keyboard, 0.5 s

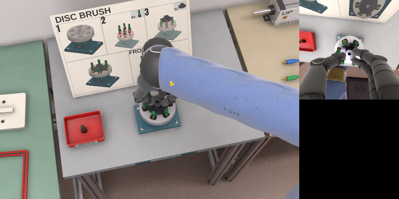R 16 1071 472, 0 100 -1, 97 0 25, 18, tips 0 -21 177, 15 19 178, -15 19 178. Base. Camera 2098, -1 92 40, 100 1 0

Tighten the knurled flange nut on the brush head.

> d1 f6 q44 j1
